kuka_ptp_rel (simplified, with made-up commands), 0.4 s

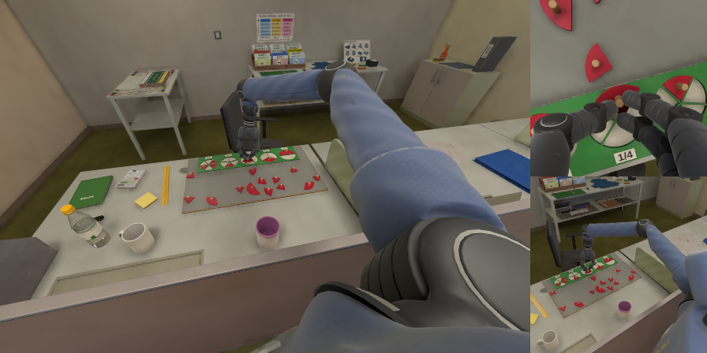R joints 97 41 -115 62 -72 22 62, 925 -466 79, -4 14 -99, 64 77 8, 1, tips 0 -12 176, 15 13 178, -15 9 177. Torso joints 654. Base. Head -34 42. Camera 127 -54 727, 62 -41 -67, -55 -83 0

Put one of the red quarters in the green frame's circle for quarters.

PTP_REL {A1 -1.72, A2 -0.93, A3 -0.13, A4 -4.52, A5 0.05, A6 1.80, A7 -1.57}
GRIP(0.0)
